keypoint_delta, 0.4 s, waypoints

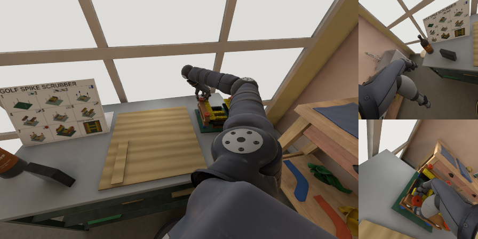R 149 471 677, 1 100 0, 99 -1 15, 28, tips 10 25 124, 25 66 125, 7 69 125, -10 43 56, -22 42 51. L -463 143 -108, 0 100 0, 79 0 -61, 96, tips 15 12 123, 21 -106 124, 4 -106 125, -13 -107 122, -28 -104 102. Base. Head -52 44. Camera 604, 0 70 71, 100 0 0

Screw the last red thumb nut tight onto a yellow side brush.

R514467496474499490521499511t504486500i499514500m500511500r500499503l500499503 L500500498501500501501499501 B500500500
